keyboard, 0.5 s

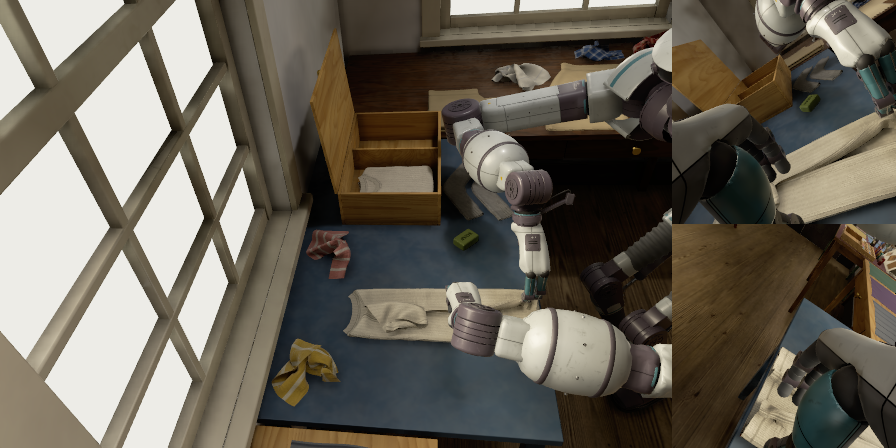R 368 1079 909, 3 99 13, -14 13 -98, 50, tips 21 23 153, 30 93 154, 6 94 154. L 173 1033 770, -2 98 22, 6 22 -97, 50, tips 21 -23 153, 29 -93 155, 6 -93 155. Base. Camera 1156, -8 67 74, 99 11 0

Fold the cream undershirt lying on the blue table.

R> d3 r4 w12 k6 e1 j1 x1 L> d96 f13 s12 k6 e5
